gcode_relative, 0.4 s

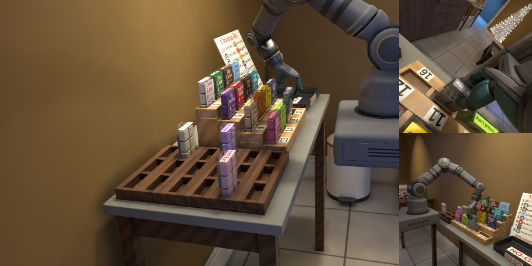R 342 -260 909, 12 -9 -99, -99 4 -12, 20, tips 12 23 104, 17 56 105, 3 57 105. Base. Camera 132 1093 1259, 35 -88 -32, -94 -34 -10

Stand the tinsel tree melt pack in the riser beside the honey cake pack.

G91 G1 X10.2 Y-7.3 Z-18.1 A4.5 B5.8 C0.2 S5.5
